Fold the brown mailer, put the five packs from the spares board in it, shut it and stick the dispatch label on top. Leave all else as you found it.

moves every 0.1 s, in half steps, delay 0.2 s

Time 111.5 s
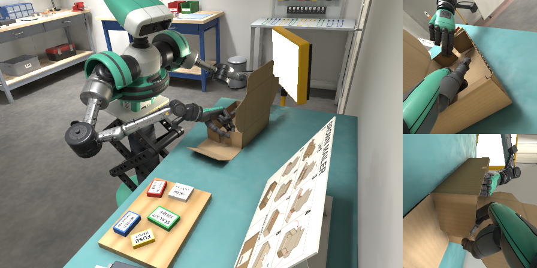C532 R517634478565568466552493585027t514525624i524567626m507566625r490541560l478540555e399617445 L541650519490598486557517580000t557397575i519469585m506467589r491469585l477468579e521628612

R478448475533496529500r500500502 L493482491
R473458467535496526500r500500502l500500502 L493476491
R467466460536496524500r500500502l500500502 L493478495500500500500
R458480450536496524500r500500502 L497484503503498497500
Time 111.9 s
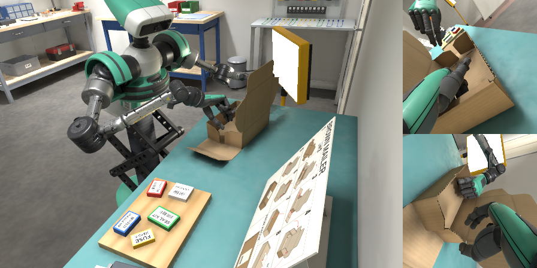C532 R512622474548587486552484584036t515521625i524572626m507572626r490541563l479540557e402612443 L540647518490598485557518580000t557397575i519469585m506467589r491469585l477468579e521628611

R450496438536496522500r500500502 L501490509506498496500
R447510430537498520500r500499501 L499494508506498496500
R444518426537498520500r500499501l501499501 L493496501506498496500
R448540433535498521500 L479500483506498496500
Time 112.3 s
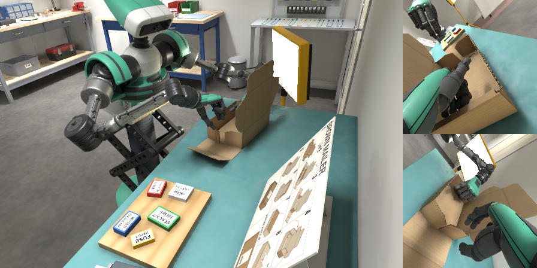C532 R503620465536593507552473581036t515521625i524572626m507572626r490541566l478540559e398611443 L540645519492599488556515581000t557397575i519469585m506467589r491469585l477468579e522626611

R456564440528500521500 L469506461505500498500
R472580462519500517500e490512504 L470512459
R488578482 L482518475
R498568499 L494520493
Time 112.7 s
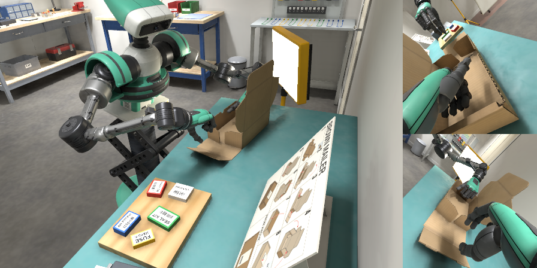C532 R493630453523593529556462573036t515521625i524572626m507572626r490540566l479539560e394613444 L535646514494599492556510582000t557397575i519469585m506467589r491469585l477468579e522627607

R500558504 L498518499
R501540503 L498510499
hold
hold
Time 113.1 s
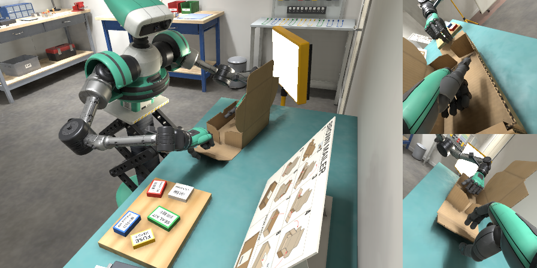C532 R493642453522593530557463573036t515521625i524572626m507572626r490540566l479539560e393616445 L534649513494599492556511582000t557397575i519469585m506467589r491469585l477468579e521628607

L500500500
hold
hold
hold
L497498501
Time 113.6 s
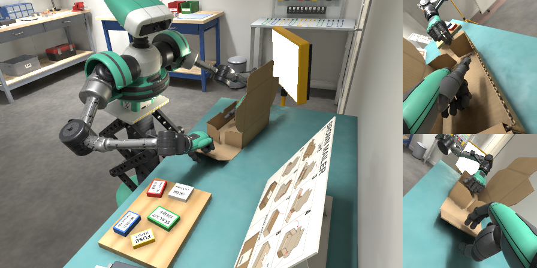C532 R493642453522593530557463573036t515521625i524572626m507572626r490540566l479539560e393616445 L534649512494599492556511582000t557397575i519469585m506467589r491469585l477468579e521628607

R497498501 L496496505
L496496505
hold
hold
hold
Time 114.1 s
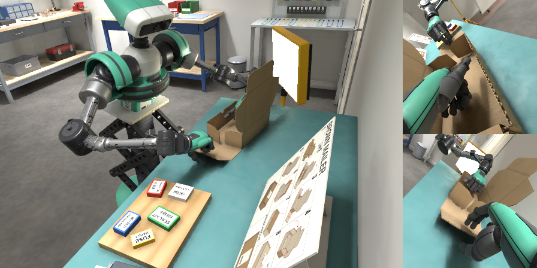C532 R493642453522593530557463573036t515521625i524572626m507572626r490540566l479539560e393616445 L533649513494599492556511582000t557397575i519469585m506467589r491469585l477468579e521628607

hold
L499506502
L499512502
L500516500
L500514500
L500514500
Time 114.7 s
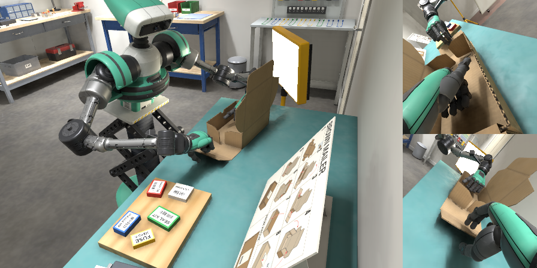C532 R493642453522593530557463573036t515521625i524572626m507572626r490540566l479539560e393616445 L533651513494599492556511582000t557397575i519469585m506467589r491469585l477468579e521629608

L500514500
L500514500
L500512500
L499512502
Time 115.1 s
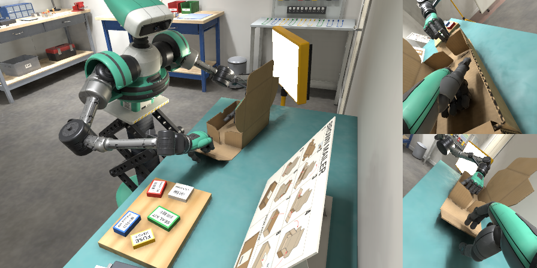C532 R493642453522593530557463573036t515521625i524572626m507572626r490540566l479539560e393616445 L533653513494599491556511582000t557397575i519469585m506467588r491469585l477468579e520630608

R500500500 Lm500500503
Lm500499505
Lm500499507
Lm500498508
L501514503m500497509
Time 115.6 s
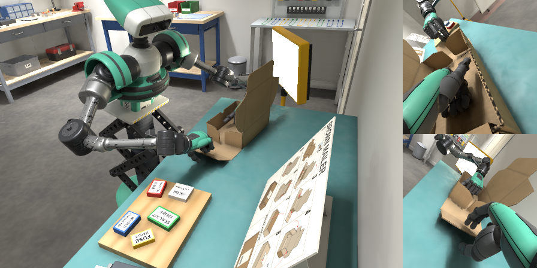C532 R492642453522593530557463573036t515521625i524572626m507572626r490540566l479539560e393616445 L533654512494599491556511582000t557397575i519469585m506468587r491469585l477468579e520630608

L501520503m500496508
L501526503m499495506
L501530503m499494505
hold
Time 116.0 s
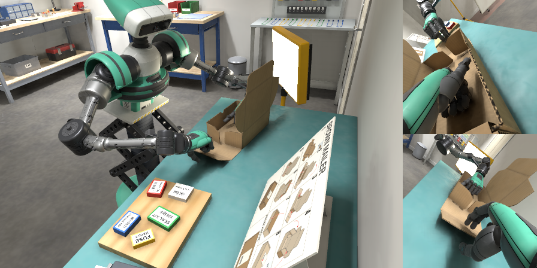C532 R492642453522593530557463573036t515521625i524572626m507572626r490540566l479539560e393616445 L533654513495599490556511582000t557397575i519469585m506468588r491469585l477468579e520630608

Lm500494508
Lm500494511
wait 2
R510462507493500506500 L501528503m500495510
R519430517487500510500 L501530503m500496510
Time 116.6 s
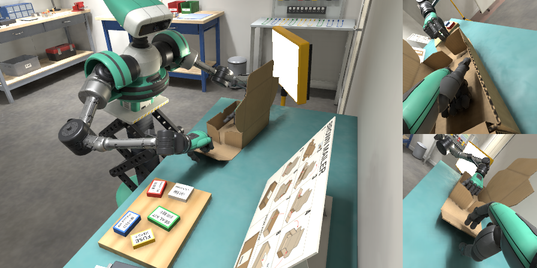C532 R492642453522593530557463573036t515521625i524572626m507572626r490540566l479539560e393616445 L533654513495599490556511582000t557397575i519469585m506466586r491469585l477468579e520630608

R535432534478500517500 L500532504m500496510
R547470548474500521500
R554508557476500520500 Lm500496510
R552532557482500516500 L502534505
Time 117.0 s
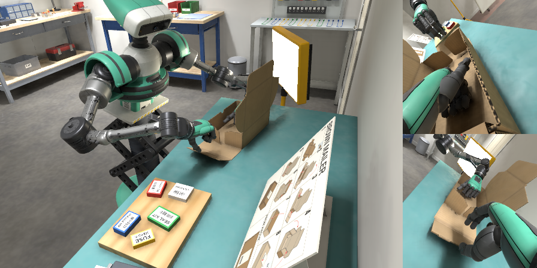C532 R496632457514597520559476577036t515521625i524572626m507572626r490540566l479539560e402612443 L533654512495599490556511582000t557397575i519469585m506467585r491469585l477468579e520630608

R545542554490500509500e541508506
R540536549e529510508
R538524544e525510508 L502534505m499496510
R536514543 Lm499495511
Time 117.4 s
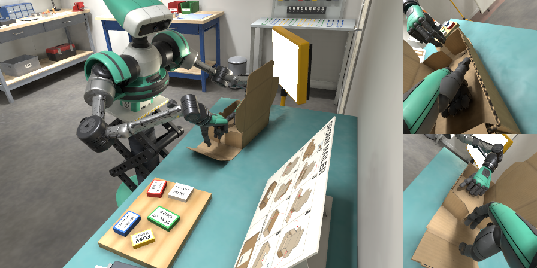C532 R504638468505600508561490579036t515521625i524572626m507572626r490540566l479539560e411614445 L533654512495599490556511582000t557397575i519469585m506467585r491469585l477468579e520631608

R528508531 Lm499495511
R515502515 Lm499494511
R493494482
R470484453 Lm500494512
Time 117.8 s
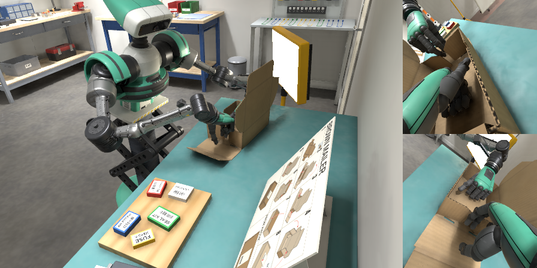C532 R510640475505600508561490579036t515521625i524572626m507572626r490540566l479539560e416615446 L533654512495599490556511582000t557397575i519469585m505467585r491469585l477468579e520630608

R454466429 Lm501494512
R448452424503500499500 Lm501494511
R450456429509500493500
R454476439519500486500
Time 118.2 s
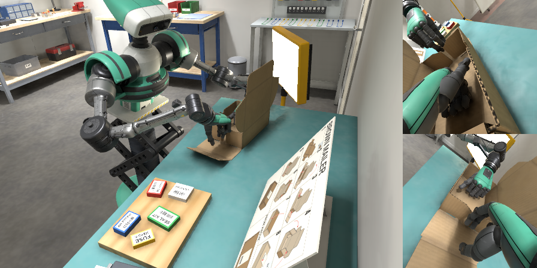C532 R502634464506599509561489579036t515521625i524572626m507572626r490540566l479539560e408612444 L533654512495599490556511582000t557397575i519469585m506467584r491469585l477468579e520630608

R459498448527500481500 Lm499495511
R465514455527500481500e443506502 Li500501500m499496510
R479538472521500487500 L500534504
R495556487510500491500 Li501501500m499497509
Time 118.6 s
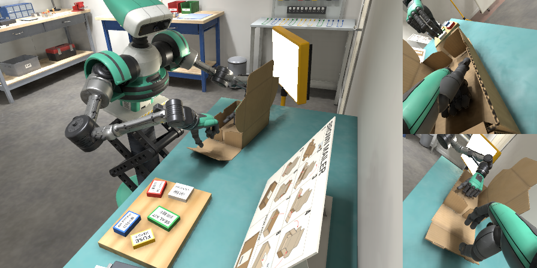C532 R494631455516596522559472576036t515521625i524572626m507572626r490540566l479539560e396612443 L533654512495599490556512582000t557397575i519469585m506466584r491469585l477468579e520631608

R503558499 L502534505
R503544499503500499500 L502534505i501500500
R503524499 Li500499501m501496510
Li499498501
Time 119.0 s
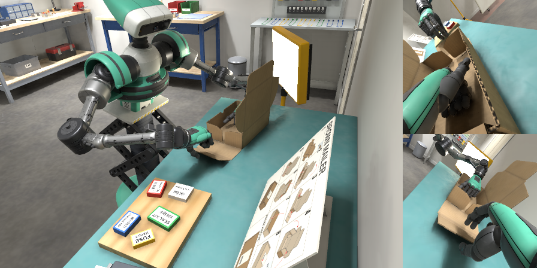C532 R492640453522593529557464574036t515521625i524572626m507572626r490540566l479539560e393615444 L533654512495599490556511582000t557397575i520470585m505467583r491469585l477468579e520631608

Li498497501
R504502500 Li498497502m500495511
hold
L502536505i500499503
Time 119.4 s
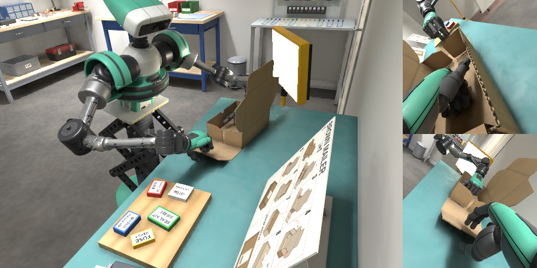C532 R492642453522593530557463573036t515521625i524572626m507572626r490540566l479539560e393616445 L533654512495599490556511582000t557397575i519468585m506467583r491469585l477468579e520631608

Li502501503m499495511
R507504499 Li503502503m498495511
Li503503502
R507504499 L502536505i503503501
R505502498 Li501502499
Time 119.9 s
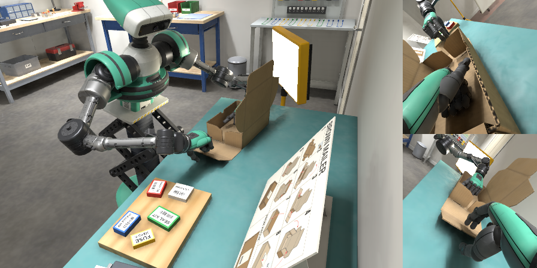C532 R492642453522593530557463573036t515521625i524572626m507572626r490540566l479539560e394616445 L533654512495599490556511582000t557397575i521470587m505466583r491469585l477468579e520631608

Li498500498
Li497498497m501495511
R507500503t500505500i500494500m500495500 Li497496498m502495511
R514498513t500506500m500494500 Li497495500m502495511
